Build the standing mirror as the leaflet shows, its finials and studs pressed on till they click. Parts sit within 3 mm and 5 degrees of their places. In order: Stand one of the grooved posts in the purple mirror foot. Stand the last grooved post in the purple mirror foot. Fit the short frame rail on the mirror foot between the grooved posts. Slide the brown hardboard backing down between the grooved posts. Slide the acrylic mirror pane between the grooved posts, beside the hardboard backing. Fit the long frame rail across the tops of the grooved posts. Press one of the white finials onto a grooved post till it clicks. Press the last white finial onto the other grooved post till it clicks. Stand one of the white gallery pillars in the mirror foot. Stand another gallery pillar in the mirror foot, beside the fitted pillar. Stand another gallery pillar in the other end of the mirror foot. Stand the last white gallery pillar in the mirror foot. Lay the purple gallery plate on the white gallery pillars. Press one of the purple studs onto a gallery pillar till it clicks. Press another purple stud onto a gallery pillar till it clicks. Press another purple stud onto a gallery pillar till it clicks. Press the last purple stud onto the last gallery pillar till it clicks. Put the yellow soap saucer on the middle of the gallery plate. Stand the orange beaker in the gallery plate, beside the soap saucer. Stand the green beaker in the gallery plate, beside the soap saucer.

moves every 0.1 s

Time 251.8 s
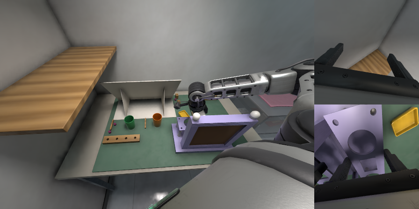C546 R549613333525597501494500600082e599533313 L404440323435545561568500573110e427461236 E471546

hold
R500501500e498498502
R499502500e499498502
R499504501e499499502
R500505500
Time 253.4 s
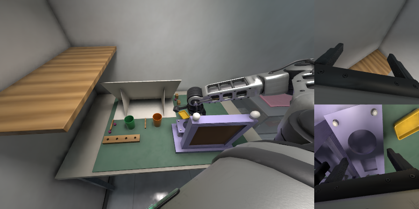C546 R549618333525597501494500600097e597534315 L404440323435545561568500573110e427461236 E471546

hold
R499495500
R496485500
R493477502
R490473505
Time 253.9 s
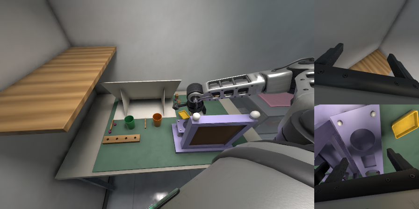C546 R547613333525597501494500600097e598532315 L404440323435545561568500573110e427461236 E471546

R484476514
R478483525
R474490529
R472495525
R468498514e471502520
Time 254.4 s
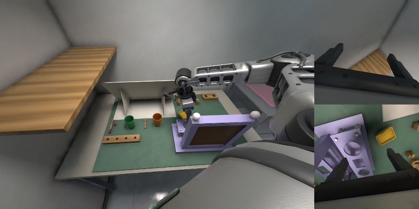C546 R535604344525597501494500600097e588533323 L404440323435545561568500573110e427461236 E471546

R463499501e469501519
R461498490e471503516
R464499483e473503513
R472499482
R480499486
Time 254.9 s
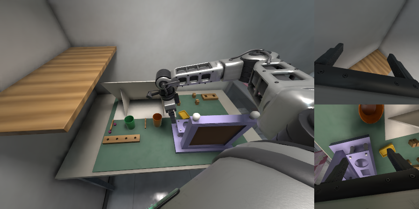C546 R517604340526597501494500600097e572534331 L404440323435545561568500573110e426461236 E471546

R488500492
R496500497
hold
hold
hold
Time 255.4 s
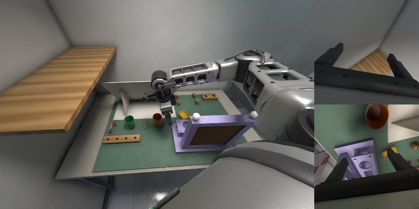C546 R513603337525597501494500600097e569535332 L404440323435545561568500573110e426461236 E471546

hold
Re497490502
Re496484503
hold
hold
